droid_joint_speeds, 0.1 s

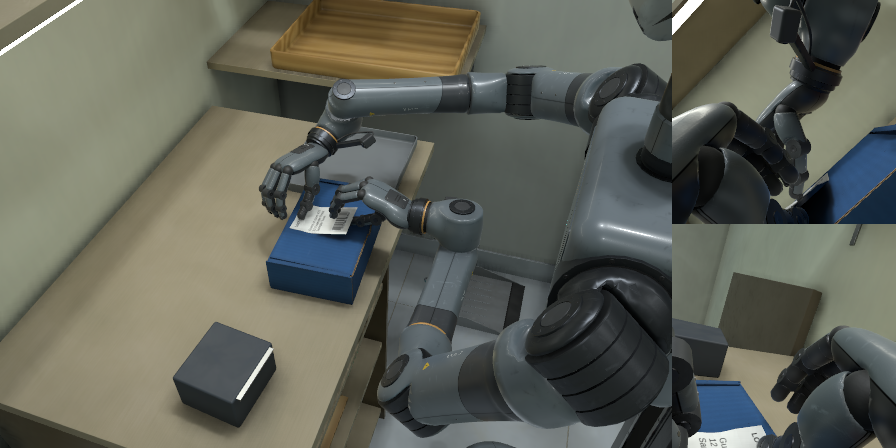R joints 37 54 -36 85 127 -51 -50, 606 -127 103, -6 60 -80, 51 71 49, 30, tips 18 23 124, 26 70 125, 6 70 125, -15 71 121. L joints 38 1 -81 79 -50 -89 91, 508 -166 101, 76 10 -64, -65 6 -76, 20, tips 17 -27 123, 25 -63 124, 6 -63 124, -14 -64 121. Torso joints 662. Base. Camera 145 615 880, 32 -65 -68, -91 -41 -4

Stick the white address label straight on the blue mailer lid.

[0.00, 0.01, 0.00, 0.02, 0.00, 0.01, 0.01, 0.64, -0.011, 0.004, -0.005, 0.000, 0.000, 0.000, 0.000, 0.000, 0.000, 0.000, 0.000, 0.000, -0.11, -0.08, -0.11, 0.07, -0.10, -0.16, -0.04, 0.76, -0.009, -0.016, -0.003, 0.000, 0.000, 0.000, 0.000, 0.000, 0.000, 0.000, 0.000, 0.000, 0.000, 0.000, 0.000, 0.00]
